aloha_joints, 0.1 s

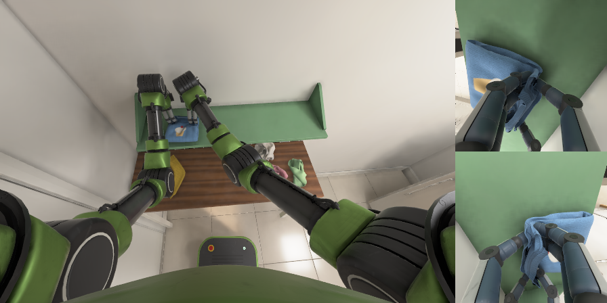R joints -35 49 60 -15 -78 -148, 662 165 1216, -10 6 -99, -99 -5 10, 2, tips 0 -8 143, 12 11 145, -12 11 145. L joints 5 32 93 -2 -91 -171, 663 268 1215, -9 -8 -99, 97 24 -11, 0, tips 0 11 146, 12 -6 148, -12 -4 146. Torso joints 841. Base. Camera 105 2 1831, 52 0 -85, 0 -100 0
[0.088, 0.553, 1.624, -0.043, -1.582, -2.980, 0.00, 0.000, 0.011, 0.146, 0.012, -0.006, 0.148, -0.012, -0.004, 0.146, -0.604, 0.862, 1.051, -0.260, -1.366, -2.581, 0.02, 0.000, -0.008, 0.143, 0.012, 0.011, 0.145, -0.012, 0.011, 0.145, 0.841, 0.000, 0.000, 0.000]

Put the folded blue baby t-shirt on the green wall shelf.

[0.088, 0.562, 1.601, -0.043, -1.570, -2.980, 0.00, 0.000, -0.014, 0.131, 0.012, 0.015, 0.137, -0.012, 0.014, 0.137, -0.600, 0.880, 1.011, -0.255, -1.349, -2.580, 0.00, 0.000, 0.008, 0.134, 0.012, -0.003, 0.139, -0.012, -0.003, 0.139, 0.840, 0.000, 0.000, 0.000]
